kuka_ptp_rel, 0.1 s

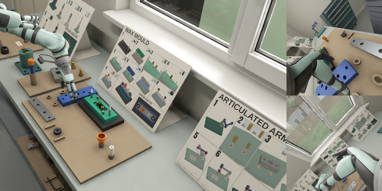R joints 126 52 -66 132 -141 80 -13, 352 101 501, 20 96 -18, 88 -26 -40, 81, tips 13 -10 103, 18 89 104, 3 90 105. L joints 47 77 -56 90 133 -58 -48, 481 331 58, 0 -1 -100, -35 94 -1, 81, tips 12 10 103, 18 -89 104, 3 -87 105. Torso joints 243. Camera 419 -736 827, 28 76 -59, 95 -29 9

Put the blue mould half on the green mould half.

L: PTP_REL {A1 -0.03, A2 -0.22, A3 -0.09, A4 -0.17, A5 -0.26, A6 -0.06, A7 -0.19}
L: GRIP(77.6)
L: SET_thumb({thumb_x 0.0, thumb_y -2.2, thumb_z 0.5})
L: SET_index({index_x -0.1, index_y 2.4, index_z 0.4})
L: SET_middle({middle_x 0.1, middle_y 3.3, middle_z 0.1})
